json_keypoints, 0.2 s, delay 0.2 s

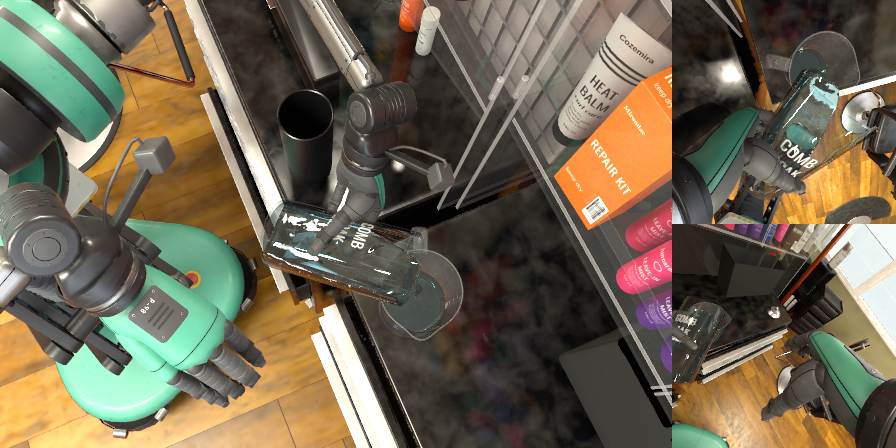R 426 72 386, 0 0 -100, 100 0 0, 96, tips 15 -12 123, 21 106 124, 4 106 125, -13 107 122, -28 104 102. L 446 259 190, -3 -89 -45, -15 -44 88, 94, tips 14 9 124, 20 -100 125, 4 -98 125, -13 -98 121, -28 -92 108. Camera 577 78 1030, -17 24 -96, 81 59 1
{"right": {"points": [426.1, 71.6, 505.7, 367.9, 71.6, 385.8, 483.9, 71.5, 385.6], "thumb": [14.9, -12.0, 123.1], "index": [21.1, 105.6, 124.2], "middle": [3.9, 106.3, 125.3], "ring": [-12.6, 106.7, 121.6], "little": [-28.2, 104.3, 102.2]}, "left": {"points": [449.3, 366.5, 243.9, 437.0, 234.3, 240.2, 454.5, 284.3, 139.7], "thumb": [14.3, 9.3, 123.6], "index": [20.2, -100.2, 125.0], "middle": [4.2, -98.4, 125.2], "ring": [-12.5, -98.1, 121.2], "little": [-27.6, -91.8, 108.3]}}

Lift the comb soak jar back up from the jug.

{"right": {"points": [425.1, 71.2, 505.9, 367.0, 71.2, 386.0, 483.0, 71.2, 385.9]}, "left": {"points": [449.9, 368.2, 246.3, 438.6, 239.2, 238.1, 451.5, 281.4, 149.8], "thumb": [16.2, -39.3, 124.4], "index": [20.2, -74.0, 127.7], "middle": [4.4, -77.2, 123.9], "ring": [-12.3, -89.9, 122.1], "little": [-27.5, -91.5, 108.8]}}
